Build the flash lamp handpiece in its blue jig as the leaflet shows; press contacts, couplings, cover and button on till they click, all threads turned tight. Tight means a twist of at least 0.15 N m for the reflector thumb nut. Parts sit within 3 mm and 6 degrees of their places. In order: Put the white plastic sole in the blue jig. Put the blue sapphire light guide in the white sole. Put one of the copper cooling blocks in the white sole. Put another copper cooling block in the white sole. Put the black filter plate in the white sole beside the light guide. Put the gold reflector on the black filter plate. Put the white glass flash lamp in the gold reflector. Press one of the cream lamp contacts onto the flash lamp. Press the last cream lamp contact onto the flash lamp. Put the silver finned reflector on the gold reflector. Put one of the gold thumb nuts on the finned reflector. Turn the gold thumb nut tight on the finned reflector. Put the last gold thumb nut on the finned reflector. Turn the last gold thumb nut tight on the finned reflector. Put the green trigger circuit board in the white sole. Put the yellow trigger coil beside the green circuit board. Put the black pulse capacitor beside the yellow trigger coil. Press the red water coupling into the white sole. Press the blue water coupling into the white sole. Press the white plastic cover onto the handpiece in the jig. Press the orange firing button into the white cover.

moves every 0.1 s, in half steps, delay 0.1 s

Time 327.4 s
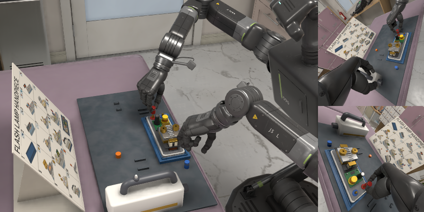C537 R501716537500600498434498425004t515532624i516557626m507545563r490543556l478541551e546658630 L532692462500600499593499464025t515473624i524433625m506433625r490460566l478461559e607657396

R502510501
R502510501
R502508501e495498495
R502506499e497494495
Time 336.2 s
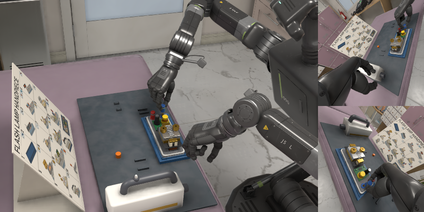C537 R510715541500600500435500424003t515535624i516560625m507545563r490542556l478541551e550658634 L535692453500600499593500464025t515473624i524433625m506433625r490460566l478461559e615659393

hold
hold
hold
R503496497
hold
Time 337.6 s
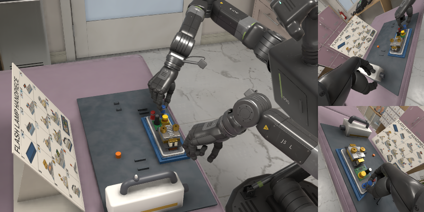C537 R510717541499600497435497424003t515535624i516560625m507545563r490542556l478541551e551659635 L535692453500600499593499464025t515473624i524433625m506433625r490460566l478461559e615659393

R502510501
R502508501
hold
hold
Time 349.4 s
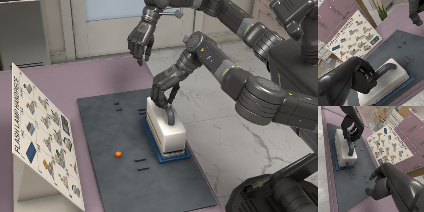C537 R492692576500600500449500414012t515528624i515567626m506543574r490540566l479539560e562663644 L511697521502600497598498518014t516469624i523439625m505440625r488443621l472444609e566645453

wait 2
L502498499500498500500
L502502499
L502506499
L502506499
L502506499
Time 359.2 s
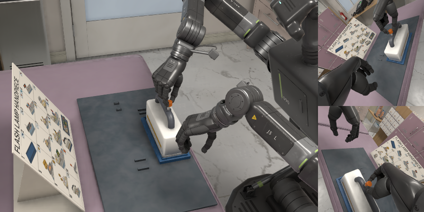C537 R513691513497600499434498425005t515532624i516558626m507545562r490543556l478542551e542636610 L531692463499600499593500464029t515475624i521431626m504431625r488432622l473429609e605662396

R502508501
R502508501
R502508501
R502508501
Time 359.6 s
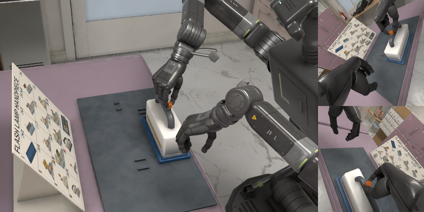C537 R513693513497600499434498425005t516532624i516558626m507545562r490543556l478542551e541637610 L531692463499600499593500464029t515475624i521431626m504431625r488432621l473429609e605662396

R502508501
R502508501
hold
hold
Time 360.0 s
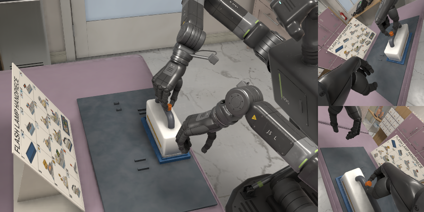C537 R513695513497600499434497425004t516532624i516558626m507545562r490543556l478542551e541637610 L531692463499600499593500464029t515475624i521431626m504431625r488432621l473429609e605662396

R502504501
R502508501
hold
R504510501
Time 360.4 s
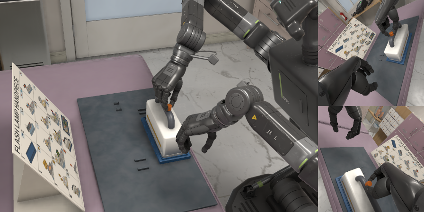C537 R513695513497600499434497425004t516532624i516558626m507545562r490543556l478542551e540638610 L531692463499600499593500464029t515475624i521431626m504431625r488432621l473429609e605662396

hold
R504510501
hold
R504508501
R504502501
R504496501
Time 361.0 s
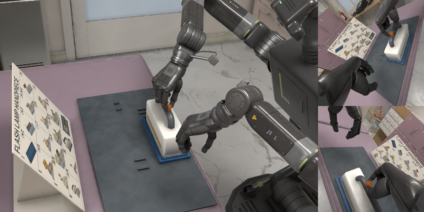C537 R513695513497600499434497425004t516532624i516558626m507545562r490543556l478542551e540638610 L531692463499600499593500464029t515475624i521431626m504431625r488432621l473429609e605662396

R504496501
hold
R504496499
hold
hold
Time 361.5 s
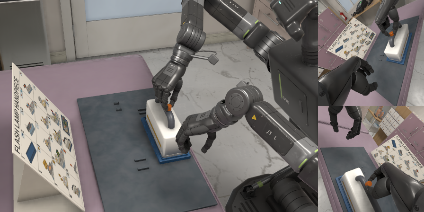C537 R513695513497600499434497425004t516532624i516558626m507545562r490543556l478542551e541637610 L531692463499600499593500464029t515475624i521431626m504431625r488432621l473429609e605662396

Rt501509498i501490497 Lt500505500i500495500m500494500r500493500l500494500
Rt501500500i500499500 Lt500511500i500489500m500489500r500488500l500489500
Rt500499500i500501500 Lt500515500i500485499m500485500r500487500l500486500
R502498501t500499500i500501500 Lr500490500l500490500
R501496502t501498500i500502500 Li500494500r500494500
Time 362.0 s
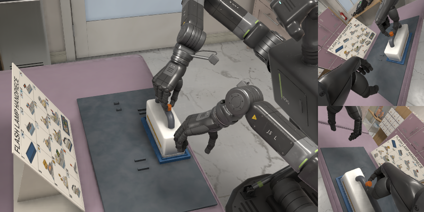C537 R513695513497600499434497425007t515530624i516560627m507545562r490543556l478542551e541637610 L531692463499600499593500464053t515487624i521419625m504419625r488419622l473416610e605662396

R500494506t501497500
R494482528500498500500t500492500i499510499m500499504r500498503l500499503
R484472556500496500500t499487500i499517498r500499503e524514548
R470468593501492498500t499484500i500523497m500499508r500498506l501498506e536532579
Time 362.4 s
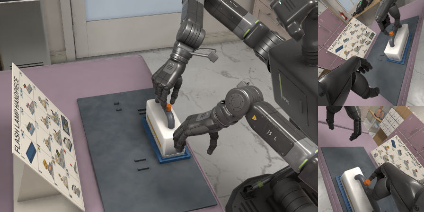C537 R512692518497600499435498424019t515523624i515570626m507544565r490542558l478541553e543639615 L531692463499600499593500464061t515491624i521415626m504415625r488415622l473413609e605662396

R460474622501490498500t500482500i500518499r500499503l500499504e545550591
R456480635501490498500t500484500i500512500m500500506l500500503e550562591
R458490638501490498500t500491500i500505501m500500504r500498503l500500502e546572579
R457496633501488498500t500498500e542574566
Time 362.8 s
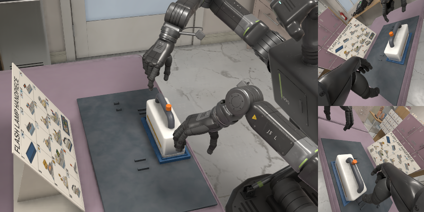C537 R503688544499600499441498420048t515504625i515589625m507544573r490541562l478540557e552651633 L531692463500600499593500464061t515491624i521415626m504415625r488415622l473413609e605662396

R457504631502488499500t500501500r500499503e538562550
R462510620502490499500r500500502l501500501e535544537
R467510605502492499500
R474510580502494501500r500501501
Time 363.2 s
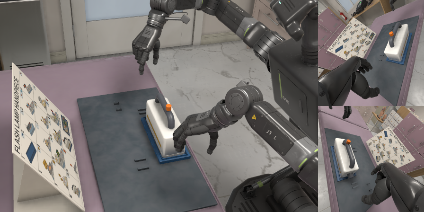C537 R495690568500600499446499416047t515504625i515589625m507544574r490539565l479540559e560661642 L531692463500600499593500464061t515491624i521415626m504415625r488415622l473413609e605662396

R482510557502496501500r500501501l500499501
R491506531
R499500510500498500500
hold
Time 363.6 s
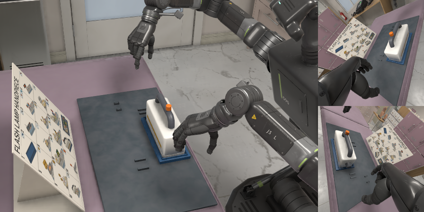C537 R492692576500600499448499414047t515504625i515589625m507544574r490540566l478539560e562664644 L531692463499600499593500464061t515491624i521415626m504415625r488415622l473413609e605662396

hold
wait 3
R503496497 L505498497
hold
R503496497
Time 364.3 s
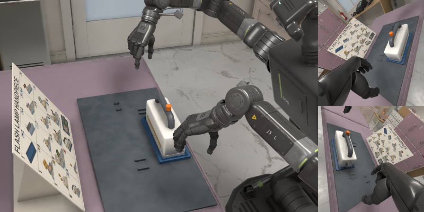C537 R492692576500600499449499414047t515504625i515589625m507544574r490540566l478539560e562664644 L532692463499600499593500464061t515491624i521415626m504415625r488415622l473413609e605662396

hold
hold
hold
hold
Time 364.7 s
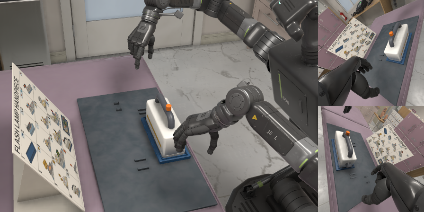C537 R492692576500600499449499414047t515504625i515589625m507544574r490540566l478539560e562664644 L532692463499600499593500464061t515491624i521415626m504415625r488415622l473413609e605662396

hold
hold
hold
hold
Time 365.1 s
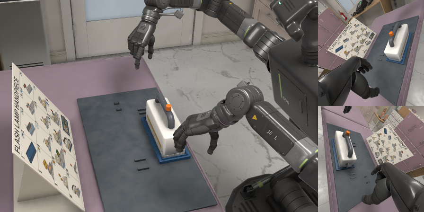C537 R492692576500600499449499414047t515504625i515589625m507544574r490540566l478539560e562664644 L532692463499600499593500464061t515491624i521415626m504415625r488415622l473413609e605662396

done
